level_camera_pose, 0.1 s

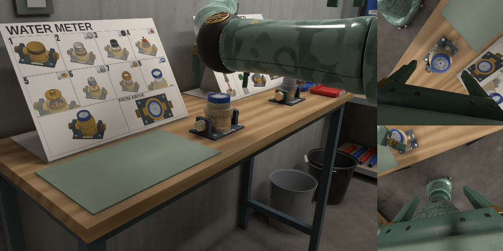R 338 1 788, 0 100 0, 75 0 67, 110. L 82 191 843, -1 100 1, -97 -1 24, 110. Base. Camera 319, 1 35 94, 100 -2 0
R584500447500600500575500567110 L521548461499600501403499524110 B500500500

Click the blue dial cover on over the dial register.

L524538458499600500403499524110
